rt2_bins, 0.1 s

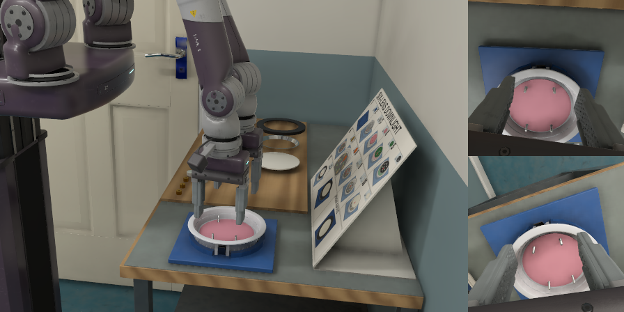R 416 -261 103, 0 0 -100, -99 15 0, 70. L 433 -125 104, 0 0 -100, 99 -15 0, 70. Base. Camera 527 -1125 553, -9 93 -36, 99 11 4

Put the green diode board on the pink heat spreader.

0 128 129 128 128 128 128 65 128 128 128 128 128 128 66 128 128 128
